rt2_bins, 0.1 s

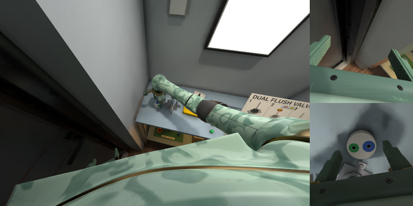R 487 -123 42, 1 0 -100, 97 24 1, 77. L 211 242 24, 76 20 -61, 25 -97 0, 110. Base. Camera 92 -15 671, 53 -11 -84, -21 -98 0

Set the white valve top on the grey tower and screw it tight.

0 128 128 127 128 128 128 76 128 128 128 128 128 128 0 128 128 128
